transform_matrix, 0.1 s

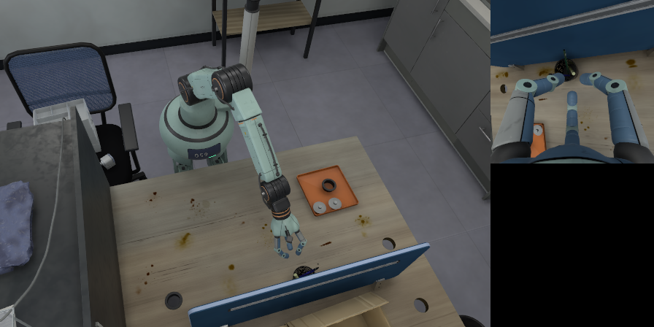R 669 171 1014, 54 16 -83, -47 -76 -45, 29, tips 0 -23 147, 19 11 147, -19 11 146. Base. Camera 1092 -195 2262, -53 21 -82, 28 96 6
matrix: 0.695 -0.475 0.539 0.669 -0.637 -0.755 0.156 0.171 0.333 -0.452 -0.827 1.014; gripper: 0.029; thumb: 0.000 -0.023 0.147; index: 0.019 0.011 0.147; middle: -0.019 0.011 0.146
base: 0.000 0.000 0.000

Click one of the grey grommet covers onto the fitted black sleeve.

matrix: 0.754 -0.428 0.498 0.642 -0.576 -0.795 0.188 0.216 0.316 -0.429 -0.847 1.001; gripper: 0.028; thumb: 0.000 -0.022 0.147; index: 0.019 0.011 0.146; middle: -0.020 0.011 0.146
